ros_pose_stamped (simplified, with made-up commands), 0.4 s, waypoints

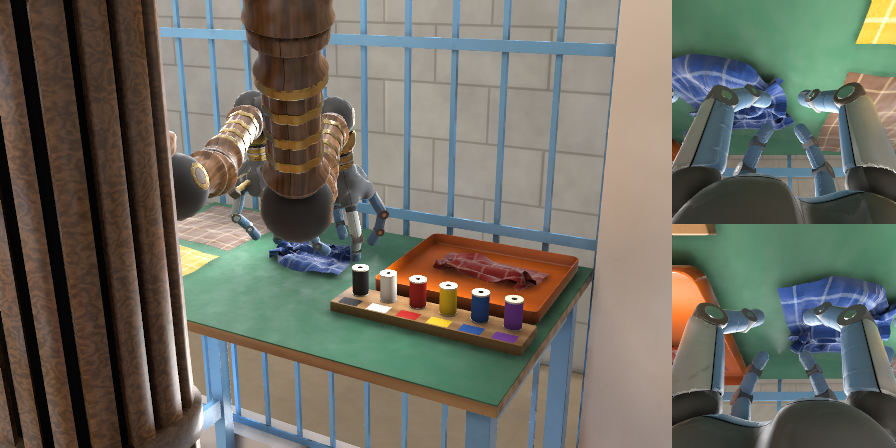R 671 42 38, 18 1 -98, 69 71 13, 80, tips 0 -50 179, 50 0 179, 0 50 179, -50 0 179. L 667 234 37, 18 0 -98, -70 70 -13, 58, tips 0 41 178, 38 0 177, 0 -37 178, -38 0 177. Base. Camera -643 -750 618, 80 50 -33, 52 -85 -2
right_pose: {position: {x: 0.6711, y: 0.0419, z: 0.0378}, orientation: {x: 0.376, y: 0.922, z: 0.036, w: 0.080}}
right_gripper: {position: 0.0803}
right_thumb: {thumb_x: 0.0000, thumb_y: -0.0502, thumb_z: 0.1788}
right_index: {index_x: 0.0499, index_y: 0.0000, index_z: 0.1787}
right_middle: {middle_x: -0.0001, middle_y: 0.0497, middle_z: 0.1790}
right_ring: {ring_x: -0.0499, ring_y: 0.0000, ring_z: 0.1791}
left_pose: {position: {x: 0.6666, y: 0.2338, z: 0.0372}, orientation: {x: -0.387, y: 0.918, z: -0.034, w: 0.084}}
left_gripper: {position: 0.0583}
left_thumb: {thumb_x: 0.0000, thumb_y: 0.0406, thumb_z: 0.1781}
left_index: {index_x: 0.0379, index_y: -0.0002, index_z: 0.1775}
left_middle: {middle_x: 0.0002, middle_y: -0.0373, middle_z: 0.1775}
left_ring: {ring_x: -0.0378, ring_y: -0.0003, ring_z: 0.1774}
base: {forward: 0.0000, left: 0.0000, turn_left: 0.000}

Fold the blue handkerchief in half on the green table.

right_pose: {position: {x: 0.6551, y: 0.0297, z: 0.0378}, orientation: {x: 0.375, y: 0.921, z: 0.040, w: 0.096}}
right_thumb: {thumb_x: 0.0000, thumb_y: -0.0500, thumb_z: 0.1785}
right_index: {index_x: 0.0508, index_y: 0.0000, index_z: 0.1786}
right_middle: {middle_x: -0.0001, middle_y: 0.0501, middle_z: 0.1787}
right_ring: {ring_x: -0.0502, ring_y: -0.0001, ring_z: 0.1784}
left_pose: {position: {x: 0.6477, y: 0.2339, z: 0.0352}, orientation: {x: -0.387, y: 0.916, z: -0.040, w: 0.096}}
left_gripper: {position: 0.0487}
left_thumb: {thumb_x: 0.0000, thumb_y: 0.0346, thumb_z: 0.1759}
left_index: {index_x: 0.0305, index_y: -0.0002, index_z: 0.1752}
left_middle: {middle_x: 0.0002, middle_y: -0.0298, middle_z: 0.1752}
left_ring: {ring_x: -0.0304, ring_y: -0.0003, ring_z: 0.1751}
base: {forward: 0.0002, left: 0.0000, turn_left: -0.001}
